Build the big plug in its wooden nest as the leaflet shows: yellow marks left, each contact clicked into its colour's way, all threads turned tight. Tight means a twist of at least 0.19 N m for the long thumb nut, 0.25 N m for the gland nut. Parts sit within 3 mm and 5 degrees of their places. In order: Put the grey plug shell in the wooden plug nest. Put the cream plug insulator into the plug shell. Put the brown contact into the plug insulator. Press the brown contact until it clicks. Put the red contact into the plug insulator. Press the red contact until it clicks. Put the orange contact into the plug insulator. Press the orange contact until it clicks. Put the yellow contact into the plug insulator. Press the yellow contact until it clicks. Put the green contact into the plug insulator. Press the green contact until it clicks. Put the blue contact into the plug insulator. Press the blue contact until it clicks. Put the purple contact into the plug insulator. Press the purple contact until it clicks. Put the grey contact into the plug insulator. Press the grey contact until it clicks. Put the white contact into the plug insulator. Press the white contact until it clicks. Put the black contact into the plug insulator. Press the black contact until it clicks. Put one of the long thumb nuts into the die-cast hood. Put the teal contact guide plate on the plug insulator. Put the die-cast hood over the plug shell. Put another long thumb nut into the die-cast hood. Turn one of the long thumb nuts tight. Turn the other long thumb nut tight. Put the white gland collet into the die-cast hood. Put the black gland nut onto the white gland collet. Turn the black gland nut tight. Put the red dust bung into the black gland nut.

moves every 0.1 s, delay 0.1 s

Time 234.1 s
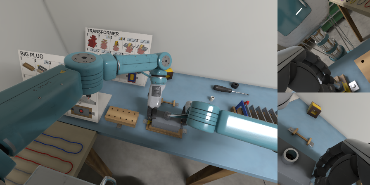C548 R549618316500600501541500591016t511532624i525562625m506564625e606569262 L515618326500600499509501600017t516470624i524437625m506438625e464553314 E515548

hold
hold
R500499500500500500500t506511497i498495499m500494498 L500499500501499500500t499490497i499505499m500504498
R500498501500498499500t501502500i500499500m500499500 L500498500502495500500t500498500i500501500m500501500
R501498501500490499500t500499500i500501500m500501500 L500499500501477501500t500501500i500499500m500499500
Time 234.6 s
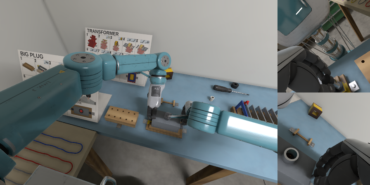C548 R549618316500600500540500591017t513531624i525563625m506564625e606569262 L515618326500600500508500600017t516470624i524437625m506438625e463553315 E515548

R501499500500482500500t500499500i500501500m500502500 L500499500500458500500t500502500i500499500m500499500
R500500500500478500500t500499499i500502499m500502499 L499500501500448500500t500502500i500498500m500498500e445501507
R500500500500478500500t499498500i500502500m500503500 L499500501500446500500t501502500i500498500m500498500
R501500499500478500500t499497500i500504500m500503500 L499500500500446499500i500498500e446495501
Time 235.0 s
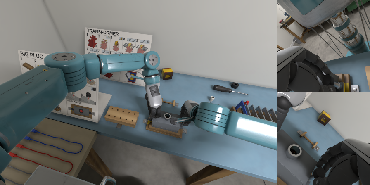C548 R550618316500600501515499599022t513529624i525564625m506566625e613566258 L515618326499600501450499586022t516472624i524435625m506435626e443554317 E515548

R501500499499478500500i500502500m500501500 L500500499500447499500m500499499
R500500500500480500500t501497500 L500500499500453499500
R500500500500483500500t502498500i499501500 L500500500500460499500m500499500e477479499
R501500500500485500500t502499500 L500500500500464499500t499501500m500498500
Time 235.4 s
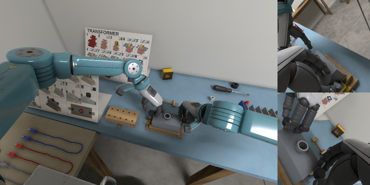C548 R550618316500600501484500599027t513526625i525567625m506568625e617562254 L515618326499600501405499531025t516474624i524433625m506434625e427548317 E515548

R501500501500486501500t502500500 L500499499499467499500i500499500e491482500
R500501500500487500500 L500500498499468499500e491499498
R500500500500487500500 L499500499499468500500
R500499500500485500500e505489499 L500500500500464500500
